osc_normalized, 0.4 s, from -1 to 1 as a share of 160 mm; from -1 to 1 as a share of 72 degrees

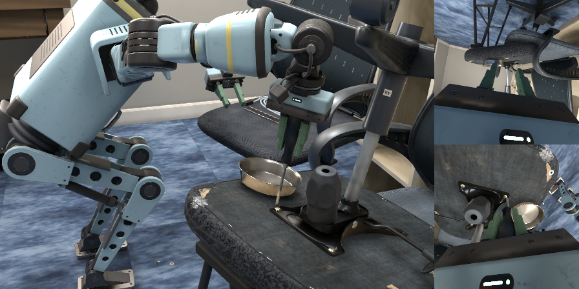R 362 -724 810, -9 8 -99, -72 68 11, 26. L 419 -226 706, 4 -87 -50, 100 5 0, 40. Camera -22 -1484 1227, 27 86 -44, 96 -29 1

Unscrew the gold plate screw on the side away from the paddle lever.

[0.015, -0.011, 0.002, 0.053, -0.034, 0.650, 1.00, 0.000, 0.000, 0.000, 0.000, 0.000, 0.000, 0.27]
